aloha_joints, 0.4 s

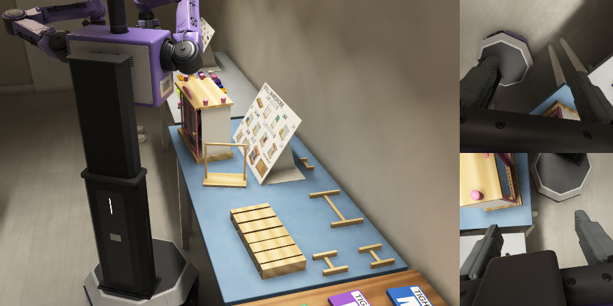R joints 131 -10 55 71 18 -122 -115, 403 44 400, -37 -26 -89, -57 82 -1, 94. L joints 129 74 61 122 -40 -113 -38, 413 300 349, 0 -1 -100, 87 -50 0, 94. Torso joints 829. Base. Camera -1399 -792 962, 84 22 -49, 26 -97 1
[2.247, 1.298, 1.070, 2.132, -0.694, -1.968, -0.656, 1.00, 2.292, -0.176, 0.952, 1.231, 0.309, -2.132, -2.013, 1.00, 0.829, 0.000, 0.000, 0.000]

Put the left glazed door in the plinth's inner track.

[2.248, 1.302, 1.070, 2.134, -0.694, -1.969, -0.657, 1.00, 2.303, -0.197, 0.958, 1.185, 0.362, -2.194, -1.985, 1.00, 0.829, 0.000, 0.000, 0.000]
